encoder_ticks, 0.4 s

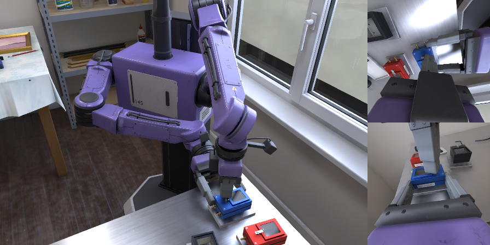R joints 87 -23 83 85 -9 68 70, 374 375 34, 62 75 -24, 77 -64 0, 80. L joints 169 -11 -30 117 37 -71 -84, 397 380 70, 0 0 -100, -92 -39 0, 1. Torso joints 546. Camera 905 529 630, -73 -38 -57, -46 89 0
3036,1783,2987,3016,1951,2819,2844,80,3976,1918,1710,3380,2468,1241,1087,1,546

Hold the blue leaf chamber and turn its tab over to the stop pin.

3036,1783,2987,3016,1951,2820,2844,74,3981,1931,1710,3380,2452,1246,850,0,546
